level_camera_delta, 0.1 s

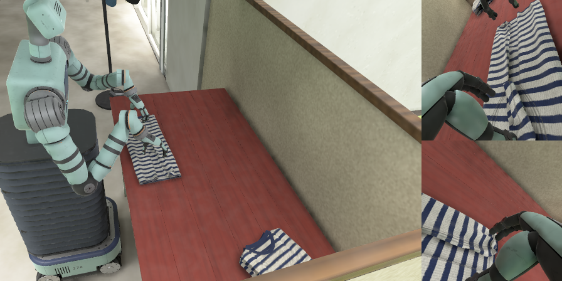R -136 933 999, 0 100 0, 100 0 -1, 70, tips 13 -2 104, 18 81 105, 3 81 105. L -246 937 1250, 0 100 0, -86 0 51, 60, tips 13 -3 105, 18 -75 106, 3 -76 105. Base. Camera 1818, 7 64 77, 99 -11 0

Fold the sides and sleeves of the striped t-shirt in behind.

R497506511501506501500t500500500i500500500m501500500 L504504500500517500501t500500500i500500500m500500500
